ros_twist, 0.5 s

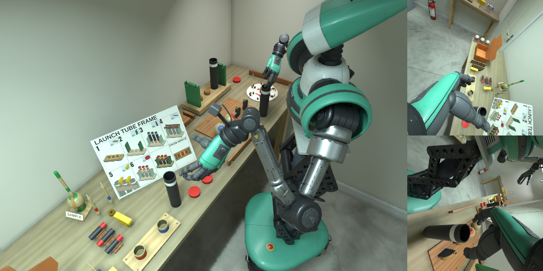R 152 -399 231, 44 0 -90, 1 100 1, 65, tips 15 6 124, 24 86 126, 7 87 126, -10 40 66, -22 39 60. L 440 340 452, 72 -43 -54, -21 -88 42, 96, tips 15 12 123, 21 -106 124, 4 -106 125, -13 -107 122, -28 -104 102. Base. Camera 300 863 1057, 12 -71 -70, -99 -11 -6

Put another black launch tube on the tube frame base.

right_twist: {linear: {x: -0.002, y: 0.000, z: -0.064}, angular: {x: 0.00, y: 0.00, z: 0.00}}
right_gripper: {position: 0.065}
right_thumb: {thumb_x: 0.000, thumb_y: 0.000, thumb_z: 0.000}
right_index: {index_x: 0.000, index_y: 0.000, index_z: 0.000}
right_middle: {middle_x: 0.000, middle_y: 0.000, middle_z: 0.000}
right_ring: {ring_x: 0.000, ring_y: 0.000, ring_z: 0.000}
right_little: {little_x: 0.000, little_y: 0.000, little_z: 0.000}
left_twist: {linear: {x: 0.000, y: 0.000, z: 0.000}, angular: {x: 0.00, y: 0.00, z: 0.00}}
left_gripper: {position: 0.096}
left_thumb: {thumb_x: 0.000, thumb_y: 0.000, thumb_z: 0.000}
left_index: {index_x: 0.000, index_y: 0.000, index_z: 0.000}
left_middle: {middle_x: 0.000, middle_y: 0.000, middle_z: 0.000}
left_ring: {ring_x: 0.000, ring_y: 0.000, ring_z: 0.000}
left_little: {little_x: 0.000, little_y: 0.000, little_z: 0.000}
cmd_vel: {linear: {x: 0.000, y: 0.000}, angular: {z: 0.000}}
